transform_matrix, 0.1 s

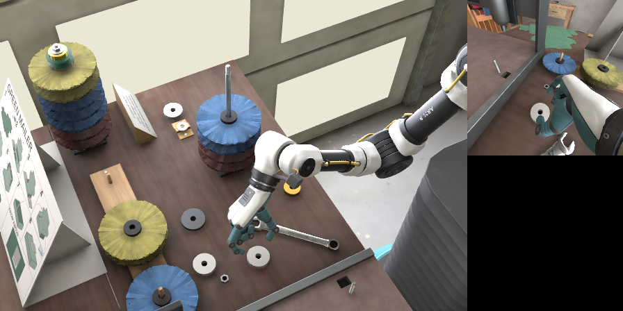R 546 -176 55, -2 49 -87, 100 7 2, 36, tips 15 12 112, 15 82 113, 6 44 74, -10 40 66, -21 39 59. Base. Camera 853 365 1242, -25 -54 -81, -90 43 0
matrix: -0.070 0.997 -0.021 0.546 0.870 0.071 0.489 -0.176 0.489 0.016 -0.872 0.055; gripper: 0.036; thumb: 0.015 0.012 0.112; index: 0.015 0.082 0.113; middle: 0.006 0.044 0.074; ring: -0.010 0.040 0.066; little: -0.021 0.039 0.059
base: 0.000 0.000 0.000

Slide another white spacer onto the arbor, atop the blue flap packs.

matrix: -0.057 0.998 -0.008 0.541 0.866 0.054 0.497 -0.169 0.496 0.022 -0.868 0.024
